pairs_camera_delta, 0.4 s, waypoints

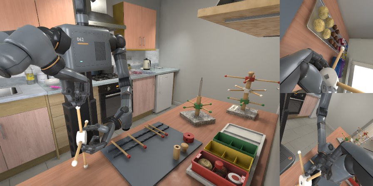R -223 32 502, 1 95 30, 59 -25 77, 0, tips 16 40 123, 24 50 125, 6 47 123, -13 40 64. L -215 177 548, -86 -9 -50, -16 -89 43, 45, tips 17 -13 124, 26 -74 125, 6 -74 125, -14 -43 56. Base. Camera 474, 0 -95 -30

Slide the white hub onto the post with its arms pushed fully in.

R: position x=-2 y=+19 z=+4 rotation rx=+0.1 ry=-0.1 rz=+0.6 thumb thumb_x=+1 thumb_y=+8 thumb_z=-1 index index_x=+0 index_y=-3 index_z=-1 middle middle_x=+0 middle_y=+0 middle_z=+0 ring ring_x=+0 ring_y=+0 ring_z=+0 | L: position x=+0 y=+7 z=+0 rotation rx=+0.3 ry=+0.2 rz=-0.6 grip=-15 thumb thumb_x=+4 thumb_y=-43 thumb_z=-13 index index_x=-1 index_y=+21 index_z=-5 middle middle_x=-1 middle_y=+22 middle_z=-8 ring ring_x=+0 ring_y=+0 ring_z=+0 | base forward=+0 left=+0 turn_left=+0.0
